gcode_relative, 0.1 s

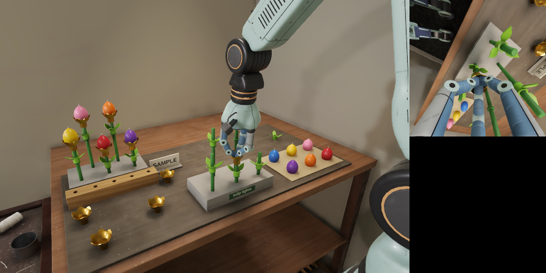R 335 -108 133, 10 -4 -99, 94 -33 10, 0, tips 0 -4 145, 5 5 146, -5 5 146. Base. Camera 31 407 452, 57 -71 -41, -79 -62 -2

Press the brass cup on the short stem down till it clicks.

G91 G1 X-0.2 Y0.3 Z9.0 A0.0 B0.0 C0.0 S5.1
